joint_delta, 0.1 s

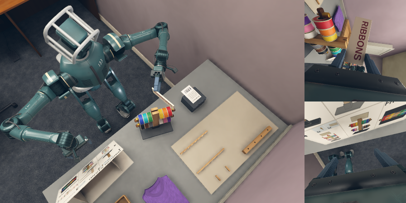R joints 126 61 -111 101 -71 98 -141, 433 -318 162, 0 0 -100, 0 -100 0, 110. L joints 94 75 -71 118 -71 29 75, 494 178 310, 64 -75 -17, 0 -22 98, 57. Torso joints 354. Base. Camera 861 -155 1274, -32 26 -91, 65 76 -1

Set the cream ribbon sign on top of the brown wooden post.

R500500500499500500500500 L459463501489613438402491 B500500500
